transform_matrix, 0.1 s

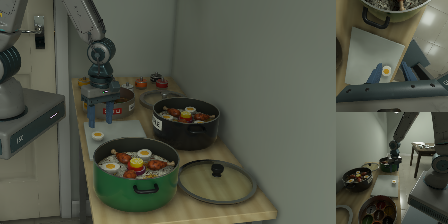R 382 47 108, 0 0 -100, -56 -83 0, 51. Base. Camera 886 -1059 668, -23 89 -39, 96 28 7
matrix: 0.829 -0.559 -0.004 0.382 -0.559 -0.829 -0.002 0.047 -0.002 0.004 -1.000 0.108; gripper: 0.051
base: 0.000 0.000 0.000

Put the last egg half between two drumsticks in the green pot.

matrix: 0.700 -0.714 -0.004 0.361 -0.714 -0.700 -0.002 0.082 -0.001 0.004 -1.000 0.080
